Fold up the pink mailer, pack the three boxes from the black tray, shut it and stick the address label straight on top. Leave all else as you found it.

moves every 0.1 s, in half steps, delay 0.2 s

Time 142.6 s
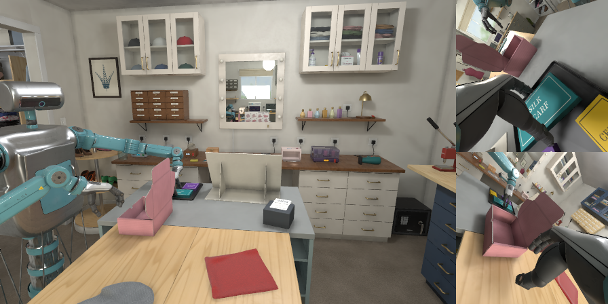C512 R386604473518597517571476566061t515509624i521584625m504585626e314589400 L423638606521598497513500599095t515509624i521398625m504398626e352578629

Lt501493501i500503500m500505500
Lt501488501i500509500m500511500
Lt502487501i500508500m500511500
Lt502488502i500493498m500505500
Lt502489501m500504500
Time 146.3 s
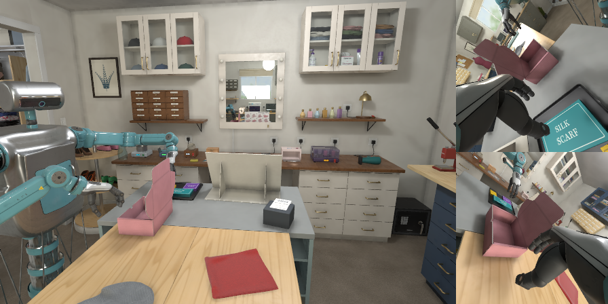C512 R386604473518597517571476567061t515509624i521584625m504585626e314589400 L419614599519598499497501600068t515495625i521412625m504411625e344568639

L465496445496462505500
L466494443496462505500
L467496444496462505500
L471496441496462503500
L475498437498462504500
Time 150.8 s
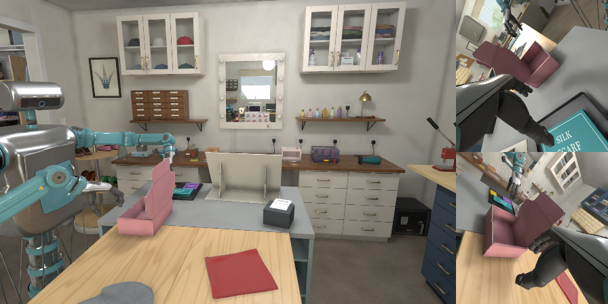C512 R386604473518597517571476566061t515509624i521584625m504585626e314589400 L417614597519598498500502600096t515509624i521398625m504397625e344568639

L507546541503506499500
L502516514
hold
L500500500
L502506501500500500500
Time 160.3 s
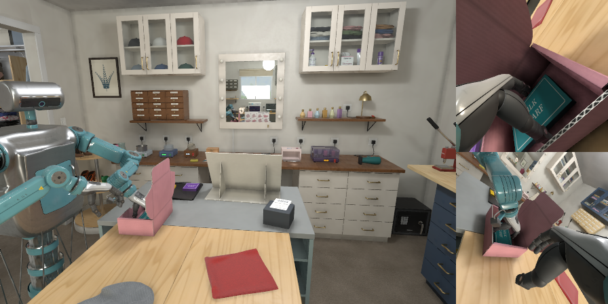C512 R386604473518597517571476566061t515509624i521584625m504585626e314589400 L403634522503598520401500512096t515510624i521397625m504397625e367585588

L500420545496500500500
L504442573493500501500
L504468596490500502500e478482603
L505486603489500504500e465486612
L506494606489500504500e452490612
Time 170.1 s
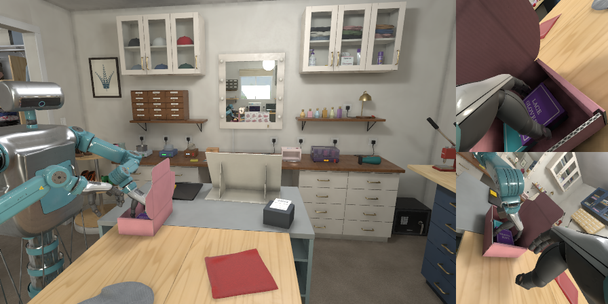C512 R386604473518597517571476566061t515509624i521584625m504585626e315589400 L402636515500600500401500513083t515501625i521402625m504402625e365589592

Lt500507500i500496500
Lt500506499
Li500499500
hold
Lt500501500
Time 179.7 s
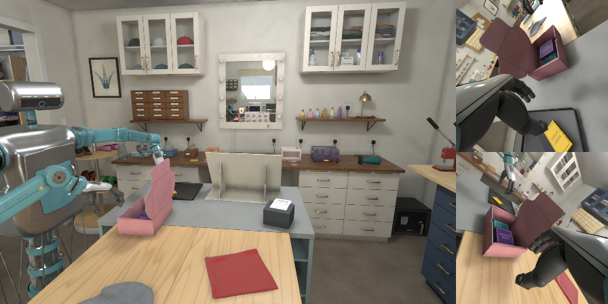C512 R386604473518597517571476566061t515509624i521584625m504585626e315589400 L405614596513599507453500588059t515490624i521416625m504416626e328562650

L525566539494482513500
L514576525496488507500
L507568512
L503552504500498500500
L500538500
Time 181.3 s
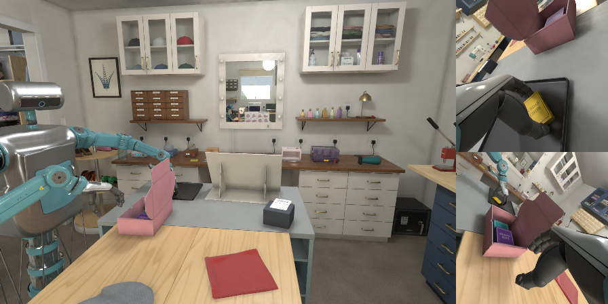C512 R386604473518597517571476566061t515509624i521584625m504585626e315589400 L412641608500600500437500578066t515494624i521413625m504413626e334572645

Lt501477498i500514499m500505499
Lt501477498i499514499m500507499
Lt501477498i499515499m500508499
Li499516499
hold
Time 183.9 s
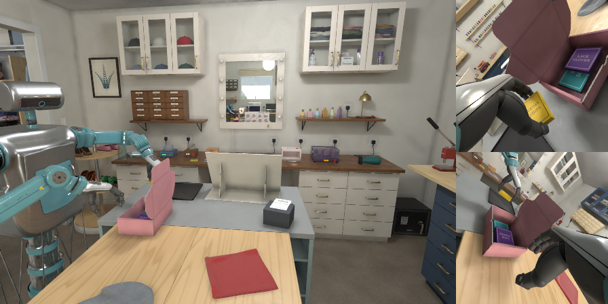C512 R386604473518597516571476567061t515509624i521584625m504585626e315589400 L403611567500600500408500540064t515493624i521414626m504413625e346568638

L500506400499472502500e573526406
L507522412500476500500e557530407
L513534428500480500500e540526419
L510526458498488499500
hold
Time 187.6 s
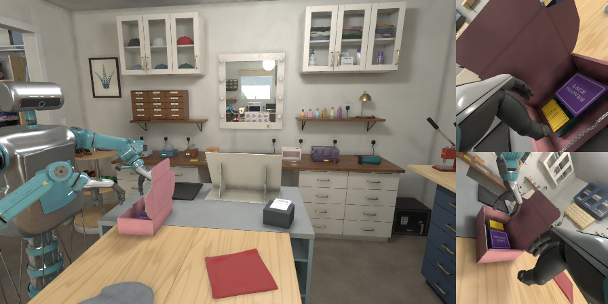C512 R388601478521597515579474556041t515518624i521574625m504575626e318591403 L404614541502600499402502520070t515496624i521411625m504411625e362575617

R511472550502534496500t500503500 L491484563495536491500t501491500i500505500m500503500
R511472550500534496500t500506499i500494499m500497499 L494488562495536493500t500498500i500501500m500502500
R512474548500536496500t500501500i500499500m500500499 L494488562495536493500t500493500i500505500m500503500
R512474548502536496500t500501500 L493486564495536493500t500502500i500499500m500501500
R511474550502534496500t500499500m500501500 L493486564493536492500
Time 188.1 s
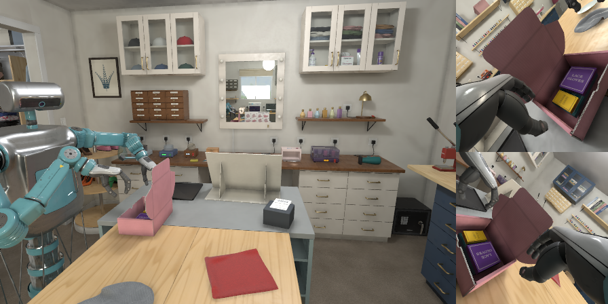C512 R391594491528596507591471528028t515525624i521567625m504568625e335595420 L402609557508599492414511550058t515489624i521417625m504415625e346568637

R513472551500534496500 L493486564493536492500m500499500
R515468552500534496500e550460580 L493488564495536491500
R524454552500530496500e555426565 L494488562495536491500
R535438551500524496500e557388548 L494486557495534493500
R544428542501514498500e546374529 L498490537495522496500
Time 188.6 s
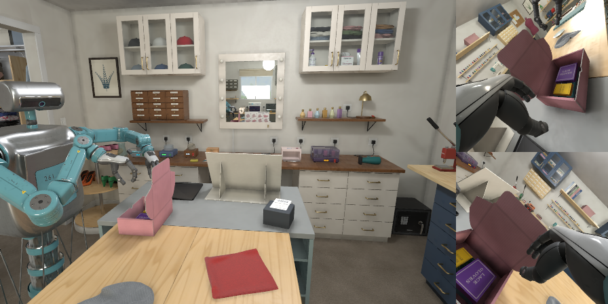C512 R396584506533594498594467495030t515524624i521569625m504569625e352585446 L400605575513598483439521576060t515491624i521416625m504416625e327560650

R551420532e530376517 L498496513499510497500
R559422525e517386515
R568432520e507394512
R582458509e501424507
R588482498e500464509
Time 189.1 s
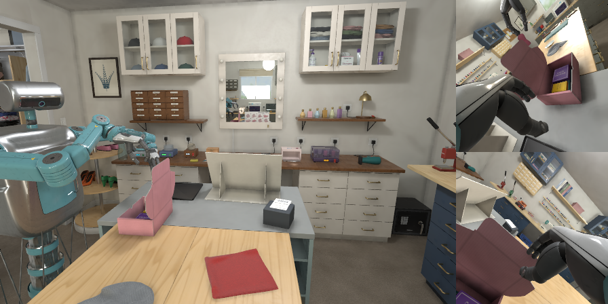C512 R409566514534594495593466488030t515524624i521569625m504569625e360559451 L399604580513597480448524582060t515491624i521416625m504415625e324559651

R558496495
R521500497
R503500499501500498500
L500500500
R500508500
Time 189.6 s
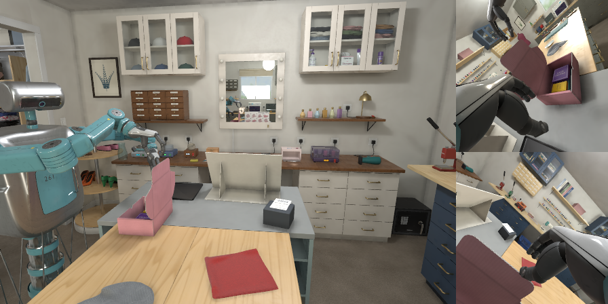C512 R423562514534594496593466488030t515524624i521569625m504569625e360548454 L399604580513597480448524582060t515491624i521416625m504415625e324560651

R500534500
R502562501
R503566499
R503552499
R500528500
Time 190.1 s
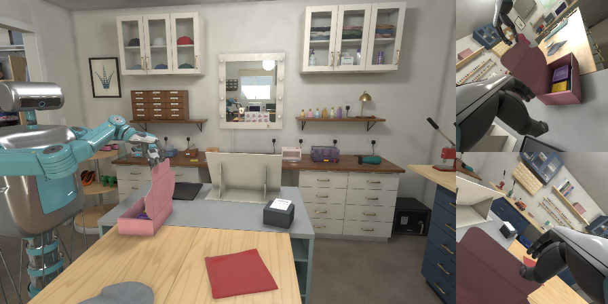C512 R423570515534594496593466488030t515524624i521569625m504569625e360553453 L400604580513597480448524582060t515491624i521416625m504415625e324560651

hold
hold
Rt500502500i500497500m500498500
Rt500504500i500495500m500496500
Ri500495500m500496500
Rt500504500i500495500m500496500
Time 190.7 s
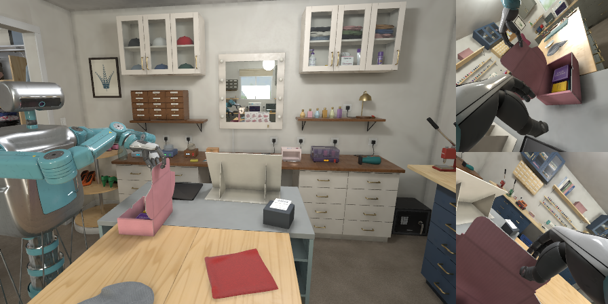C512 R423576514534594496593466488028t515525624i521567625m504568625e360557452 L400604580513597480448524582060t515491624i521416625m504415625e324560651

Rt500503500i500495500m500496500
Rt500503500i500495500m500496500
Rt500503500i500494500m500495500
Rt500503500i500494500m500495500
Rt500504500i500494500m500495500
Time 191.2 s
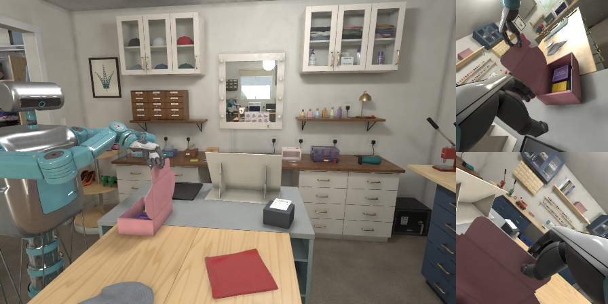C512 R423575514534594496593466488014t516531624i521558626m504561625e360557452 L400604580513597480448524582060t515491624i521416625m504415625e324560651

Ri500494499m500495500
Rt499504500m500495500
Rt499504500i500497500m500495500
Rt499500500i500500501m500498500
Rt501510496i499492496m500498498
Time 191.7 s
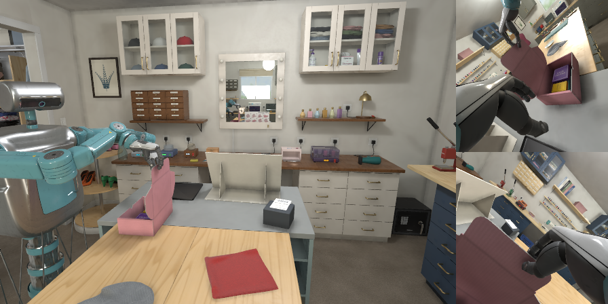C512 R423575514534594496593466488003t515535624i521552625m504554625e360557452 L400604580513597480448524582060t515491624i521416625m504415625e324560651

Rt503522491i498484492m500495496
Rt504530486i498480489m501492495
Rt504528487
Ri501480490m501492496
hold
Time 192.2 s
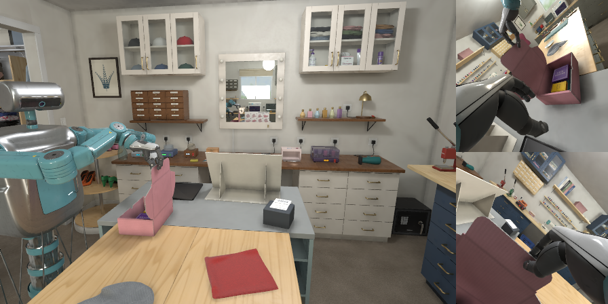C512 R423576514534594496593466488000t515538623i519550625m505552624e360557452 L400604580513597480448524582060t515491624i521416625m504415625e324560651

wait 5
R497500501499500497500
R487502503498500490500
R477504502498500481500
R471504504498500477500
R470506503496500476500e497506487
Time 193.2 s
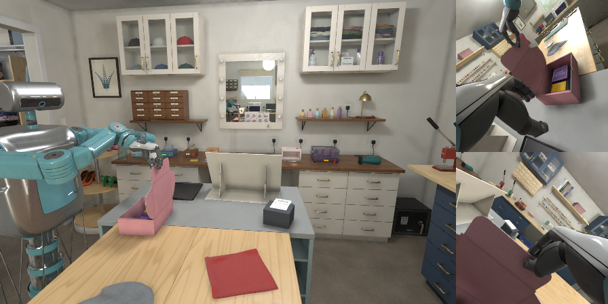C512 R422576515537593495592463488000t516538623i521550625m506552624e360557452 L400604580513597480448524582060t515491624i521416625m504415625e324560651

R471512504495500473500
R474516503494500471500
R476522504495500469500
R479526503495500469500
R481532502495500469500
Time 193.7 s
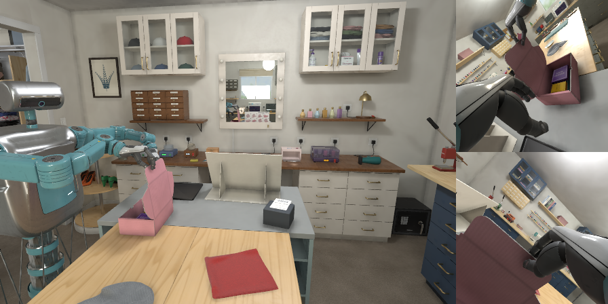C512 R415577516561579492578439490000t516539623i521551625m506552624e359562449 L399604580513597480448524582060t515491624i521416625m504415625e324559651

R486538502494500471500e499522506
R487544503494500471500i498478488m499490495e499522511
R490546502494500471500t503525488i498479489m499490495
R495550502494500471500e494544513
R498548499494502471500e489556513
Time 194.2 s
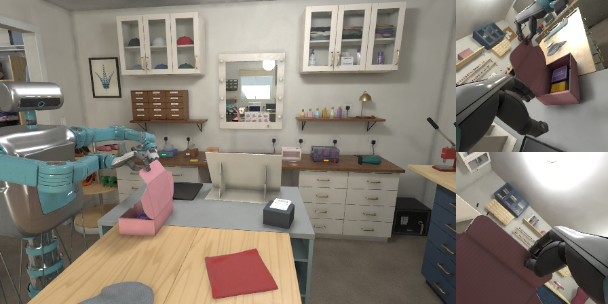C512 R410580516580559491558419492000t516541622i521552626m505553625e359565450 L399604580513597480448524582060t515491624i521416625m504415625e324560651

R498544499494502471500e486560511
R500542500494500471500e483558507
R503540499494500472500t504527486i499480490m500492496e481554506
R507538499495500478500e481552506
R510538498496500480500e479550506
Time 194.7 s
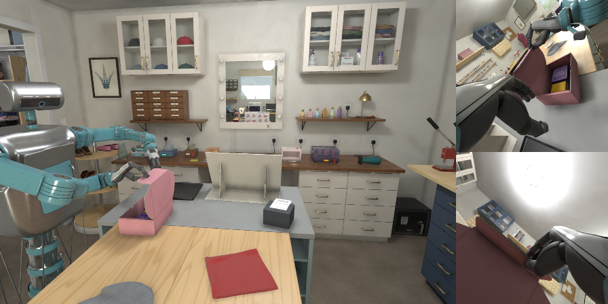C512 R408588517594533489532405495000t515539623i520551625m504552624e356578452 L399604580513597480448524582060t515491624i521416625m504415625e324560651

R513538497496502480500e479550507
R520544496495502478500e476550513
R528550494495502478500e475548519
R530548493497500483500e475544519
R530544493496500489500t504527487i499477489m502488495e478538518
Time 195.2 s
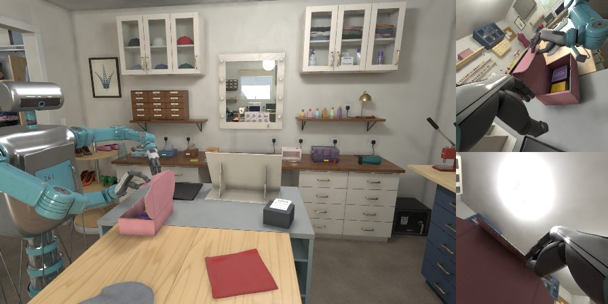C512 R410594517599508488508400498000t515539623i520552625m503554625e351590455 L399604580513597480448524582060t515491624i521416625m504415625e324560651

R523536494e485526513
R508524497e491514500
R483502503502500523500e490512475
R467480504505500536500e484516456
R474470503505500540500e485516459
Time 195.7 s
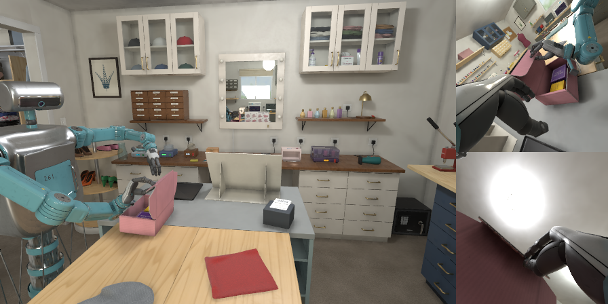C512 R415598516599493488493400501003t517540623i522556627m505558627e347597458 L399604580513597480448524582060t515491624i521416625m504415625e324559651

R488468501504500538500
R496466500503500535500
R497464501503500535500
R502468501502500532500
R507472499503500530500
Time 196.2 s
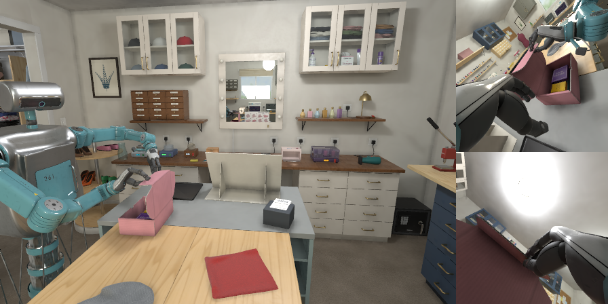C512 R409590516597522488522402496000t516540623i522554626m505554625e345599450 L400604580513597480448524582060t515491624i521416625m504415625e324560651

R510474498504500529500
R509476500503500526500t502519491i498483492m500492496
R504486500501500516500t500506498i499494498m500497499
R502494501t500499500i500501500m500501500
Rt500498501i499501500
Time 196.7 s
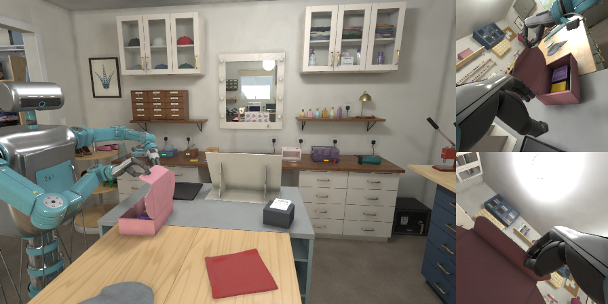C512 R410583516587549489548413494000t517542622i522554626m505554626e348595451 L400604580513597480448524582060t515491624i521416625m504415625e324560651

Rt500498500i500501499m500502499
Rt500498500i500502500
Rt500494500i500507500m500506500
Rt499488501i500512499m500510500
Rt499490501i500509499m499508500
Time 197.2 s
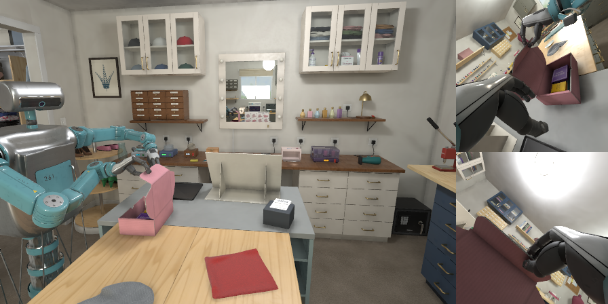C512 R410583516586550489549413494003t516538623i522556626m505557625e348595451 L400604580513597480448524582060t515491624i521416625m504415625e324560651

Rt499495501
Rt500498501
Ri499500500
hold
hold
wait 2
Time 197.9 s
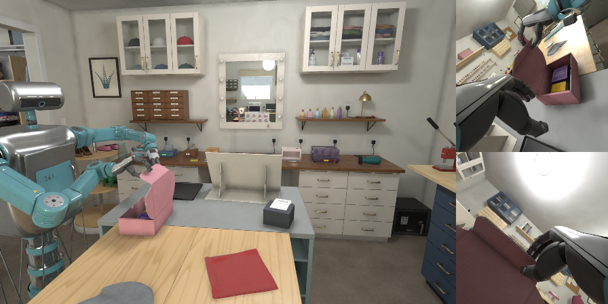C512 R410583516586550489549413494024t515527625i521567625m504566625e348595451 L400604580513597480448524582060t515491624i521416625m504415625e324560651

R494496499501500503500
R467476504502500505500e506490505
R445456504503500508500t500497500i500502500m500503500 L502500501497498501500t500497500i500503500m500503500
R458464482514496513500i500503500 L511498501489488508500t500491500i500508500m500508500
R488482452525494517500 L520496501482480514500t500488500i500512500m500512500
R505494436531494519500 L523494498479476516500t500489500i500512500m500512500
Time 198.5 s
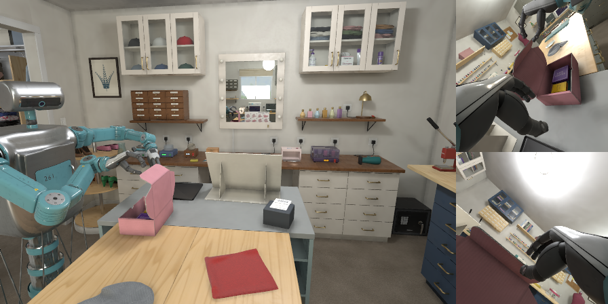C512 R402577517584554491553416492027t515526625i521568625m504568625e349593452 L400604580513597478446525580057t515489624i521417625m504417625e324559651

R507496436531494519500e479508438 L524494501478474518500t500497500i500502500m500501500
R503496439531492519500e477506438 L523494503478474518500t501487497i500508498m500504499
R506494438531492519500e472506439 L523494503478474518500t500498500i500502500m500503500
R508498439531494519500e468508442 L524494501478474518500t500495499i500505499m500503499
R509500440531494518500e467506446 L522494500477474515500t501486496i500511497m500507498
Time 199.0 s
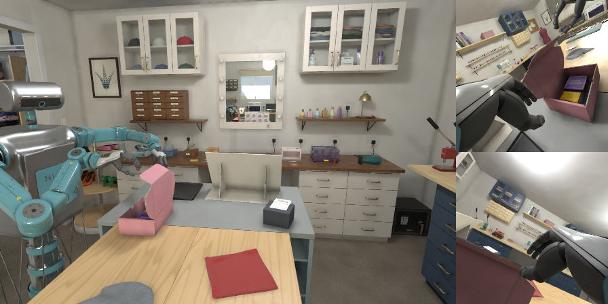C512 R402576501572568513569432475030t515524625i521570625m504569625e344596438 L406602580504592461425528560028t516473623i521431625m504428625e326561651

R511508445531492518500e464508447 L522496500477474515500t500502500i500499500m500500501
R516514450531492519500 L522496500478474518500m500499501
R521518452532494520500 L522496500478474518500t499509503i500493502
R525522454532494520500 L523496503479474516500
R524524456531492519500 L521496502479474516500
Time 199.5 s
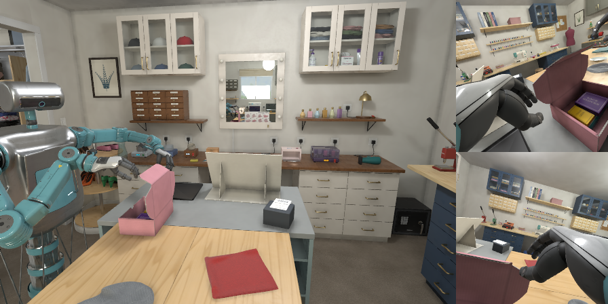C512 R405578487558572538581454463030t515524625i521570625m504569625e335598424 L412600579501582443409525534026t516473623i521432625m504431625e327562650

R525526459531492519500 L522494500478474518500
R525526459531492518500 L522494500478474518500
R526528457531494518500 L522496500478474518500
R526536457531494519500 L522498500479474516500
R525548463529494519500 L526502497479474516500
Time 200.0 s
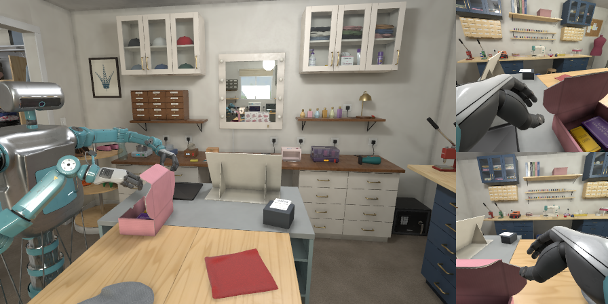C512 R412585476540565565590484460030t515524625i521570625m504569625e325599414 L419598578505568427401512504029t515475625i521431625m504431625e329562649

R520574477521496512500 L545516486482478514500e533506483
R516590490511498505500 L560528478486484511500
R510564498 L544524484
R502524501502500501500 L516512495497496501500
hold
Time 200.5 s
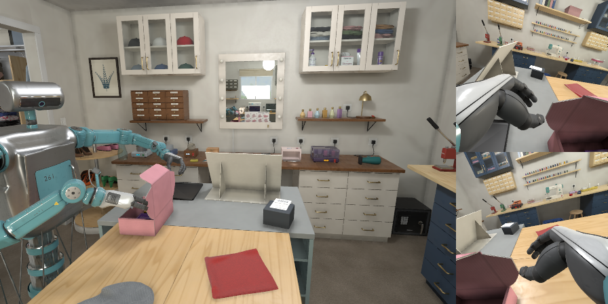C512 R417601471531557576593500462030t515524625i521570625m504569625e319603414 L429601575510558419401500488029t515475625i521431625m504431625e335564646

hold
R506500532 L495500469
R514500563498498499500e532508534 L492500440
R512500566 L492500438500498500500
R509500549 L493500454
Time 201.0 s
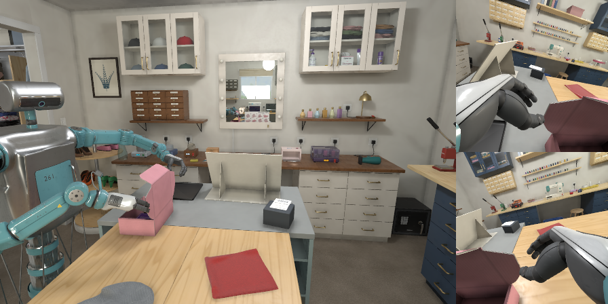C512 R417602476531557576593500462030t515524625i521570625m504569625e319605416 L429602570511557419401500486029t515475625i521431625m504431625e338565644

R504500529 L495500473
hold
hold
Rt500504500i500498500m500497500 Lt500495500i500502500m500503500
Rt500506500i500495500m500495500 Lt500493500i500504500m500505500
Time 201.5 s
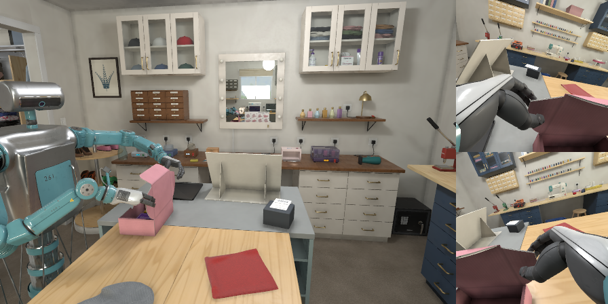C512 R419602484531557576593500463030t515524625i521570625m504569625e324606422 L428602562512557419401500486029t515475625i521431625m504431625e341566642

Rt500506500m500495500 Li500504500
Rt500505500i500495500m500495500 Lt500494499i500505500m500505500
Rt500504500i500495500m500495500 Lt500495500i500505500m500505500
Rt500505500i500495500m500495500 Lt500495500i500505500m500505500
Rt500505500i500495500m500495500 Lt500496500i500505500m500505500
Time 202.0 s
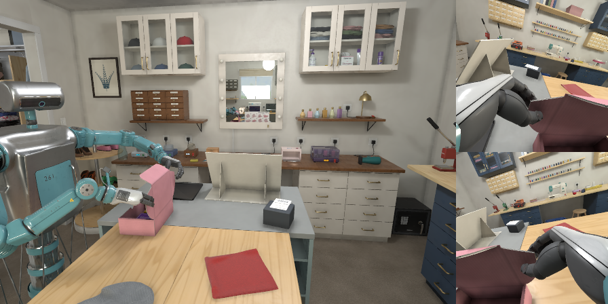C512 R419602484531557576593500463016t515532625i521563625m504562625e324606422 L428602562512557419401500486014t515467624i521437625m504438625e341566642

Rt500505500i500495500m500495500 Lt500495500i500505500m500505500
Rt500505500i500495500m500495500 Lt500495500i500505500m500505500
Rt500505500i500495500m500495500 Lt500495500i500505500m500505500
Rt500505500i500494500m500500499 Lt500500499i500505500m500501500
Rt500506498i500497499m500497498 Lt500496499i500502500m500502499
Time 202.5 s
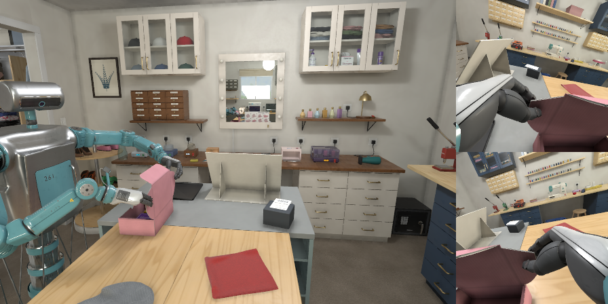C512 R419602484531557576593499463002t515538625i521555626m504555626e324606422 L428602562512557419401500486002t515461625i521445626m504444626e341566642

Rt501517493i499490495m500493496 Lt501485495i499507497m500505497
Rt503528486i499484491m500488495 Lt503473489i499514493m501509495
Rt504530484i499481490m501487494 Lt504467483i498519490m501512494
Lt504468484
Lm500512494
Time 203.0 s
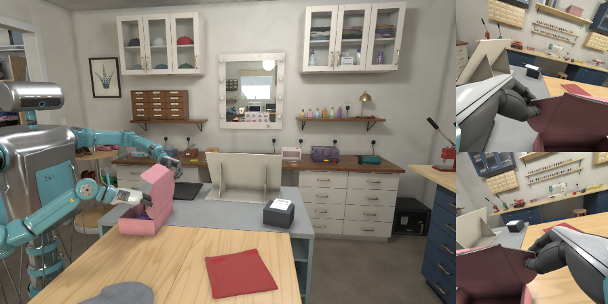C512 R419602484531557576593500463000t515541624i523552625m503555625e324606422 L428602562512557419401500486000t515459624i522447625m504445625e341566642

hold
hold
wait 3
R498500499502502501500 L497500501500498500500
R490500502502510501500 L488502501500490500500
R479500506500518500500 L479502498500482500500
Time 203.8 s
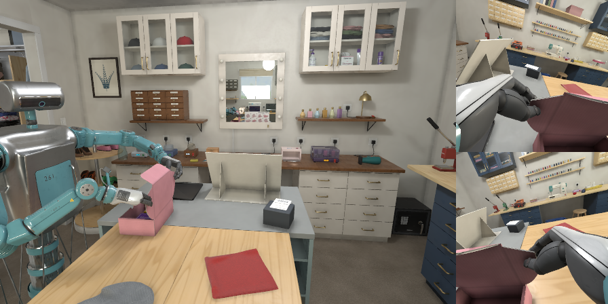C512 R419602484531557576593500463000t515541624i520553625m505555625e324606422 L428602562512557419401500485000t515458624i523448625m503445625e341566642

R473500509500522500500 L472502498499478502500
R474502512500524500500 L473502496499476502500
R477502515500524500500 L476502490500476500500
R479502521499522502500 L476502486500476500500
R481502526501522503500t506528486m500486493 L474502481500478500500t505469484m502513493e503516495
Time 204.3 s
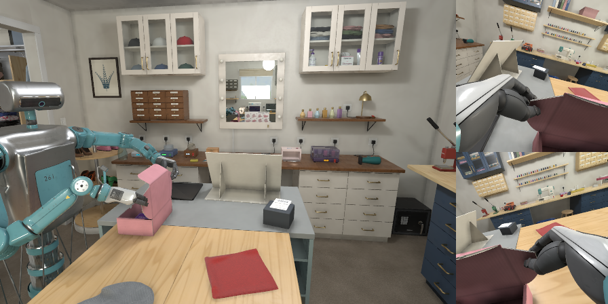C512 R415602485542557570586499449000t514542623i520553625m505555626e321611427 L424602562524557422405500470000t515458624i523448625m503445626e337570643

R481502529502522501500 L474502476497478501500e510516489
R483502534502522501500 L477502471497478501500
R487502536500524500500 L478500467500478500500i496521489m499512494
R489504537500524500500e511512554 L481502466500478500500m499510495
R490504538502524501500t504529485m498490494e518502545 L484502465499476502500
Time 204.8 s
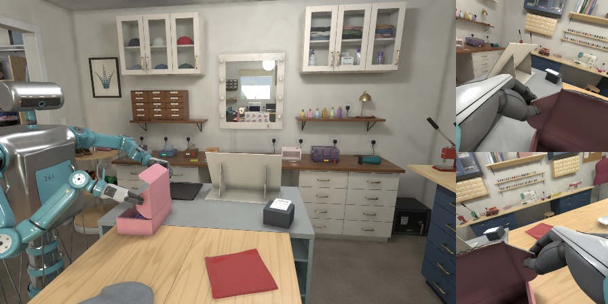C512 R410602489557558559572500431000t516542624i520553625m506553625e320617437 L418602560542557430414500449000t517458624i523446625m506446624e337575642

R495504542502524501500e528494543 L485504462499476502500m500508496
R499504544500522500500e526494551 L488504456499478502500
R500506536499512502500t503529485m502492496e516498539 L491504464499488502500i498521490
R501506525501498503500 L495506478
R504506506503484504500t501528486 L501506494499516502500
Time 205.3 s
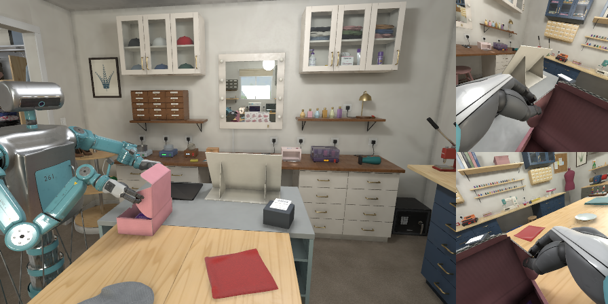C512 R408602495571557541551499414000t518541624i519556625m502552624e325618451 L415602553559557443431501428000t518458624i521444626m504447624e347585630

R506504492504474502500 L507506508499526502500
R508504484502470501500e481502453 L510506516498530504500t501470484i500524488
R508504479502470501500t499528486i500478490m500490495 L512506521500530504500
R513504473502466501500 L519506525501534503500
R519504471500464500500t500522490i500484493m500493497 L524504523499536502500t501476489i500517492m500505497
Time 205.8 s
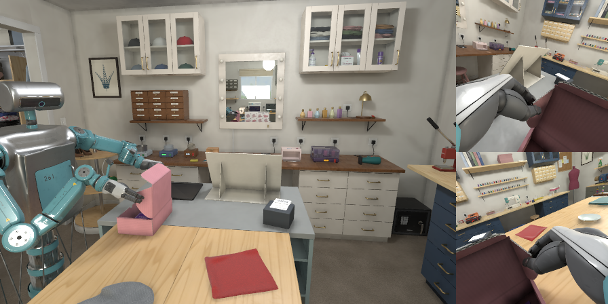C512 R409602492565558550562500421000t518541624i520554625m505552624e322618443 L417602556551557436422501438000t517458624i520445625m504448624e341579638

R516502481500476500500t500508497i500495498m500498499 L519504516499524502500t500492497i500505498m500502499
Rt501500500i499501500m500501500 Lt500501500i498499500m500500499
Rt501499500i499502500m500501500 L500500500i497498500m500499500
R500502500t501499500i500503500m500502500 Lt500501500i499498500m500499500
Rt500498500i500503500m500502500 Lt500502500i499497500m500498500
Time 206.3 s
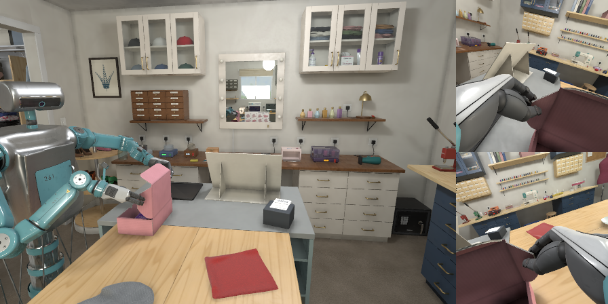C512 R411602488554557562576500434000t517539624i520555625m505554625e321615433 L420602560538557427411500454000t517460625i521445625m504446624e337574642

Rt500494500i500506500m501506500 Lt500507500i499494500m500494500
Rt499489500i501509500m500511500 Lt499512499i500489500m500487500
Rt498491500 Li501492500m500490501
Rt498494500 Lt499506500i501496500m500495501
Rm499502500
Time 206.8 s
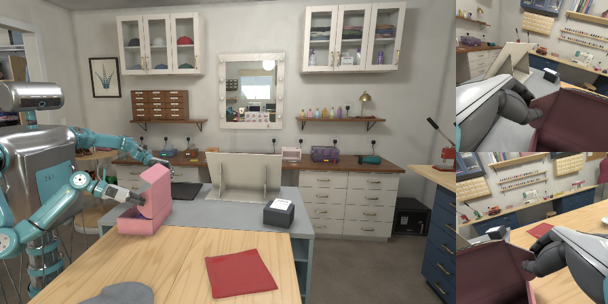C512 R411602488554557562576500434013t517533624i520562625m505561625e321615433 L420602560538557427411500454013t517467624i520438625m504439624e337574642

Lt499500500
Lt499500500
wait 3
R496500498 L498500504
R486500484 L490500520
R471502468 L480502537
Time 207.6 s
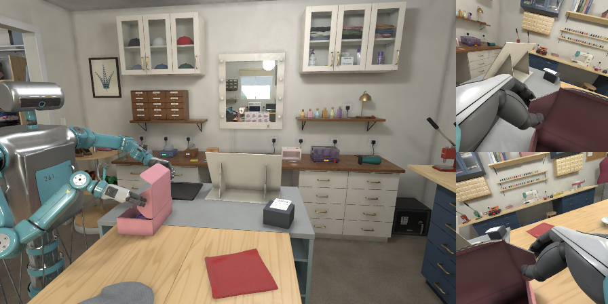C512 R411602488554557562576500434024t516528624i521566625m504566625e321615433 L420602560538557427411500454024t515473624i521434625m504434625e337574642

R464502460 L474502548
R467500459 L477500547498500499500
R481494462509500495500e463494462 L490496542490500497500
R496492467518502491500 L506490534482498496500
R508492488524504487500 L510492512475496492500
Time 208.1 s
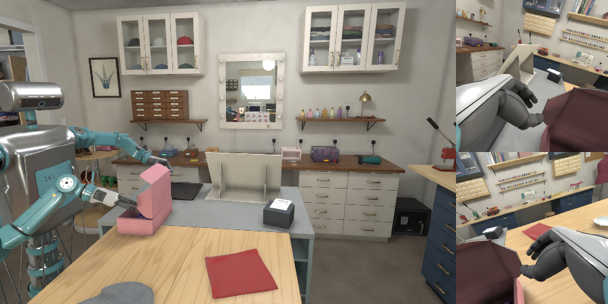C512 R404602479554557562575500434024t516528624i521566625m504566625e314615426 L415602570538556427411500454024t515473624i521434625m504434625e328569648

R513496511528506485500 L509496487470496489500
R515498523529506483500 L509498473467496490500
R516498526529506483500 L510498471467494490500
R514498527529504483500 L509498469467494490500
R513498529529504483500 L509498469467494490500e499568475
